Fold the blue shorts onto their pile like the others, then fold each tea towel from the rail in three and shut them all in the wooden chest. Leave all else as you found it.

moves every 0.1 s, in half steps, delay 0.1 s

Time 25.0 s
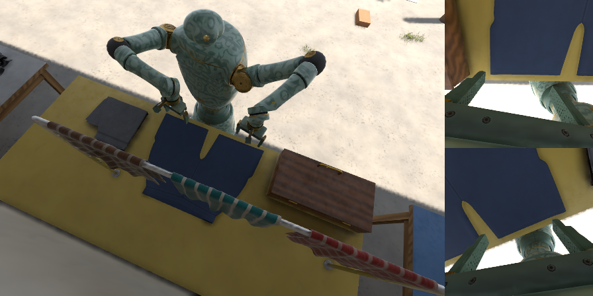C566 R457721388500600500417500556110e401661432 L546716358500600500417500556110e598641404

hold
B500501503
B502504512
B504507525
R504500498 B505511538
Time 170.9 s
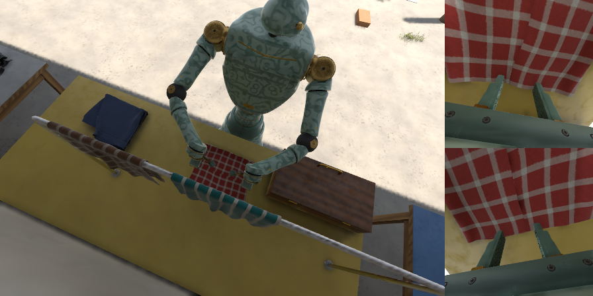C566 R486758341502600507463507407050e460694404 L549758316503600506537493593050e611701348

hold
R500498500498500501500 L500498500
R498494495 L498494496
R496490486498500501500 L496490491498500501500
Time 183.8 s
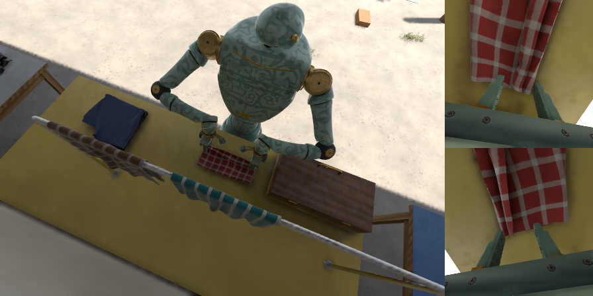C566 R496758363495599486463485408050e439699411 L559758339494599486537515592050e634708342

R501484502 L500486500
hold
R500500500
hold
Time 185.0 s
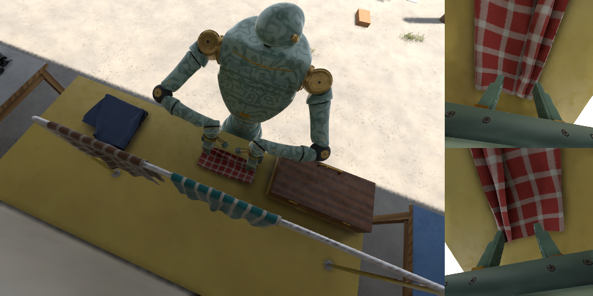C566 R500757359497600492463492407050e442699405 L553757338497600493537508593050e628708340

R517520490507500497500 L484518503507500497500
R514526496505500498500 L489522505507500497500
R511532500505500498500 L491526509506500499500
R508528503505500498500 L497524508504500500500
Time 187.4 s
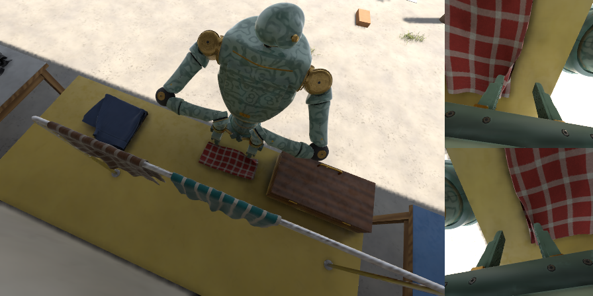C566 R511756375500600499463499407050e445702404 L557756357500600500537500593050e627710342

R501496502
hold
hold
R496494486496500502500 L496492486495500502500
R491486469491500504500 L493486468491500504500
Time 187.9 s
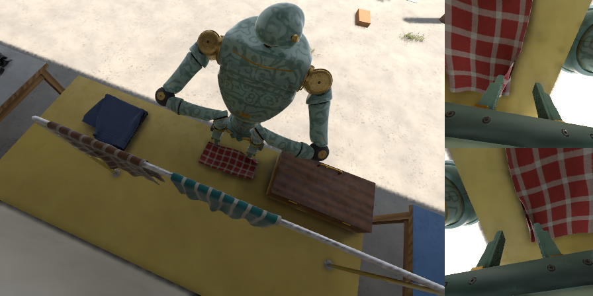C566 R511755375500600499463500407050e445701403 L557755357500600500537500593050e627709341

R484478450484500507500 L489478446484500507500
R480472435478500510503e501488487 L487472431478500510503
R477464423474500510500e502488486 L486464419474500510500
R474460417470500511503e502486484 L485460412470500511503
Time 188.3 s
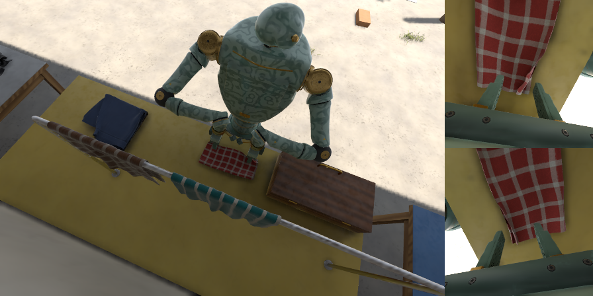C566 R508751363495599487463486408053e445698400 L555750345494599487537514592053e628707339

R475460419468500512500e504486485 L486460414468500512500
R480460426467500515500 L489460422466500513500
R484460435466500513500 L493460429466500513500
R484460439466500513500 L495460434467500515500
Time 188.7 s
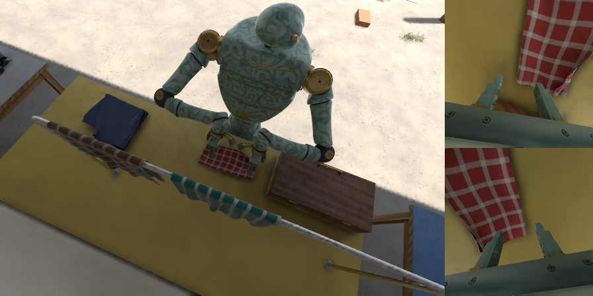C566 R503742347486593465466463414054e446695397 L552742328487593465534537586054e630704337

R486460443468500512503 L496462441469500514503
R489460446468500512500 L498462442468500512500
R491462449468500512500 L498462446466500513500
R492462453466500513500 L500460450467500515500
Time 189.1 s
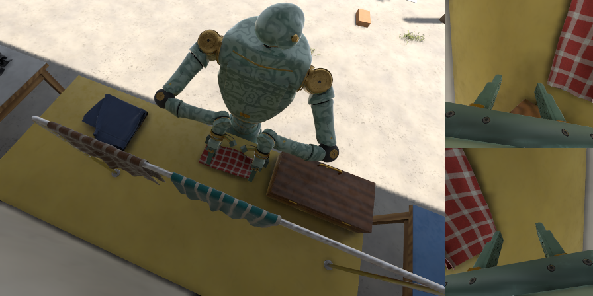C566 R500734335479581445470441425057e447694395 L551734315479581445530559575057e633702338

R492462458467500515500 L501462453469500514500
R493462459469500514500 L502462455468500512500
R494462461468500512503 L501464458468500512503
R495464463466500513500 L501464462466502513500
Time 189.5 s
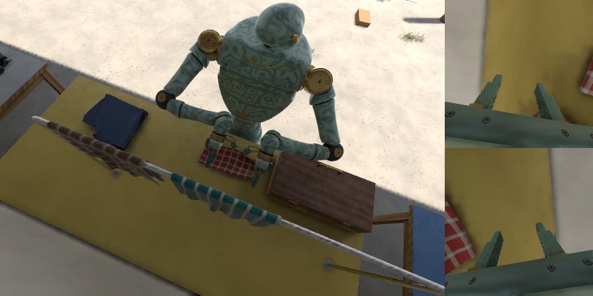C566 R499726326472564429477423440057e448694394 L551726305472564428523577559059e638701338

R494464468466500513500 L500466465466502513500
R496464471468500512500 L501466467469500514500
R497466473468500512500e505494491 L501466469469500514500
R497466473468500512500e506492489 L500466471468500512500
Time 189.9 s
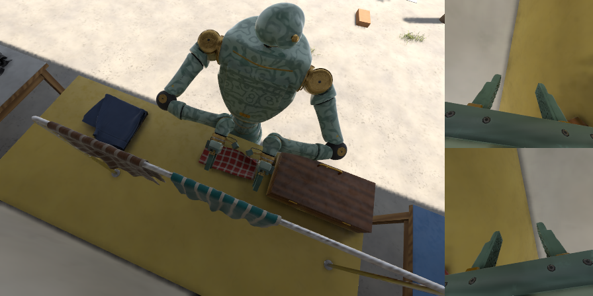C566 R498719319467543416484410460060e449694393 L551719297467543416516590540060e642700340

R498466475468500512500e507494490 L501464473466500513500
R497466477468500512500e508496492 L502464475466500513500
R497466477468500512500e508496492 L501466478466500513500
R497466479468500512500e509496490 L501466478469500514500
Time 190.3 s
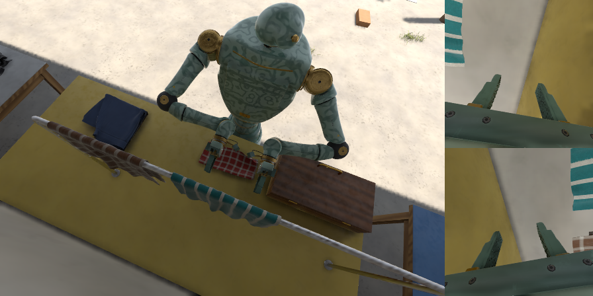C566 R497712313464519409493402482060e451693391 L552712292464519409507598518060e644699340

R498468481466500513500e510498489 L502468479469500514500
R497468484467500515500e510498489 L501468482468500512500
R498468486469500514500e511500491 L500468485466502513500
R500470489470500511500e512500492 L501468488468502512500
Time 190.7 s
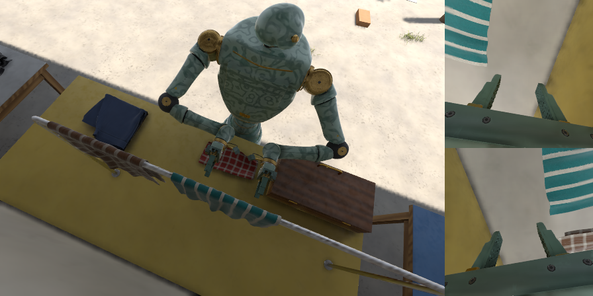C566 R497705309463494407502400505060e452692388 L552705287463495407498600495060e644700341

R501474493472500510500e512502492 L503474492472500510500
R500478496475500509500e512502492 L502478495474500511500
R500484496482500508500 L501484497480500509500
R501488497485500506500 L502486499486500504500
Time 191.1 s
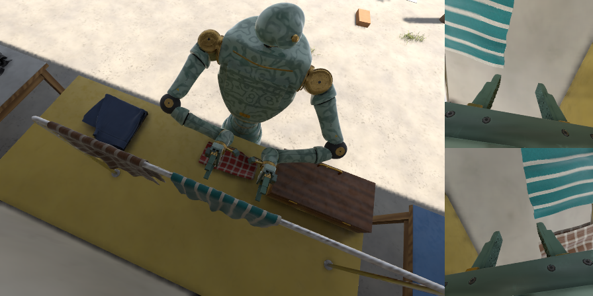C566 R497700308465474410509403524060e455692387 L552700286464473410490596476060e643701341

R501494502
L500496500498500501500
hold
R500498500
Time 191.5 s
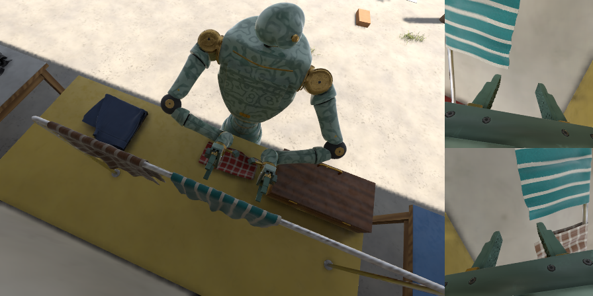C566 R497699307465469411512405529060e455692387 L552699285465469412489595472060e642702341

hold
hold
hold
R501498502
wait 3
R497498497496500502500 L498498496496500502500
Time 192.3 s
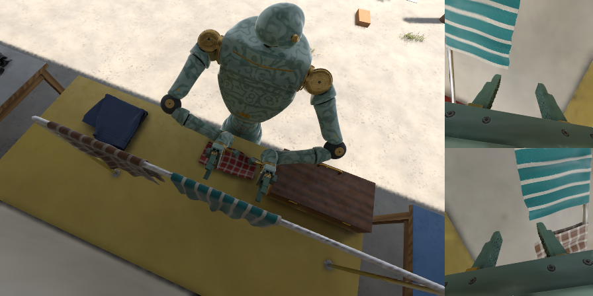C566 R497699307465469411511405529060e455692387 L552699285465469412489595472060e642702341

R493496490493500503500 L497496493493500503500
R488494483488500503500 L493494484487500506500
R486492478485500505500 L490492478484500507500
R481488471480500509500 L487488471481500506500
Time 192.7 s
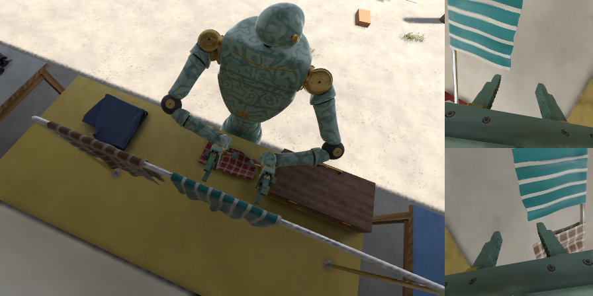C566 R495698305466463414513407535060e456692386 L551698283466463414486593465060e640702341

R481484467478500510500 L485484467477500508500
R480482465478500510500 L483482462477500508500
R482480464477500508500e524492481 L484480459478500510500
R484474463477500508500 L483476457478500510500
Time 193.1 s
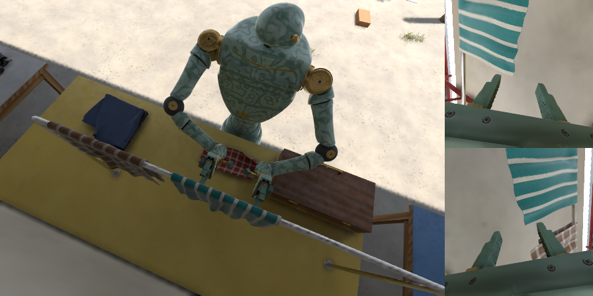C566 R491695298469448421519415549060e459692384 L548695275468448421481585451060e633704339

R484470463477502508500 L482470455477500508500
R485470465480502509500 L485468456479500507500
R489468470482500508500 L487468460482500508500
R492472477487500506500 L489474470487500506500
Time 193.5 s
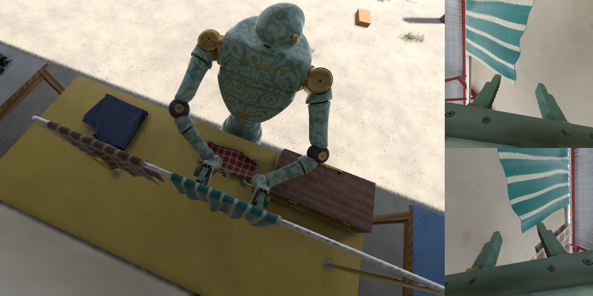C566 R488689290472434431525425562060e465690379 L545689266472434430476575438060e623703336

R494478485493500503500 L493480479491500504500
R497488493496500502500 L498490490
hold
hold
